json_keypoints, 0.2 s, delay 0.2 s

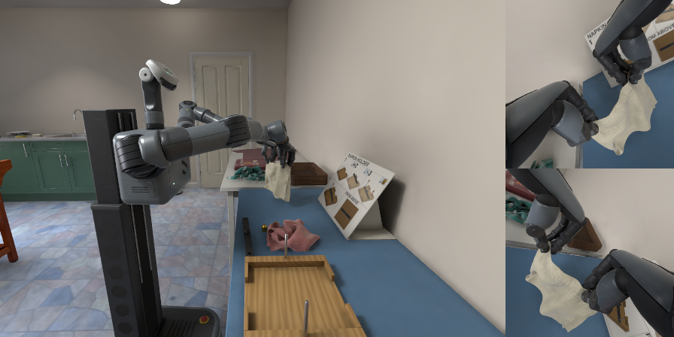R 542 318 215, -1 7 -100, 55 83 6, 0, tips 16 34 122, 24 48 124, 6 52 123, -13 48 121. L 474 406 215, 7 -3 -100, -94 -33 -6, 0, tips 17 -32 122, 23 -46 124, 6 -51 123, -13 -48 121. Base. Camera 460 -875 502, -6 97 -25, 100 6 0
{"right": {"points": [543.3, 309.0, 334.6, 536.9, 309.6, 214.4, 547.9, 326.3, 215.5], "thumb": [16.0, 34.3, 121.9], "index": [23.5, 47.9, 124.1], "middle": [5.6, 51.8, 122.9], "ring": [-12.6, 47.5, 121.0]}, "left": {"points": [464.9, 409.3, 335.1, 464.2, 402.4, 214.9, 483.1, 409.0, 216.0], "thumb": [16.5, -32.3, 122.1], "index": [23.4, -46.4, 123.5], "middle": [5.6, -51.2, 123.3], "ring": [-12.6, -48.0, 121.1]}, "base": [0.0, 0.0, 0.000]}

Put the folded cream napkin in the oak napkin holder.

{"right": {"points": [558.6, 226.2, 375.0, 556.8, 232.3, 254.8, 570.0, 247.2, 257.0], "thumb": [20.1, 60.8, 110.6], "index": [22.4, 29.5, 114.6], "middle": [5.6, 45.8, 119.9], "ring": [-13.0, 47.7, 121.0]}, "left": {"points": [492.8, 339.3, 374.3, 498.0, 333.9, 254.1, 518.0, 337.9, 256.5], "thumb": [20.6, -59.2, 111.7], "index": [22.2, -29.5, 115.3], "middle": [5.6, -44.9, 120.1], "ring": [-13.1, -48.5, 121.1]}}
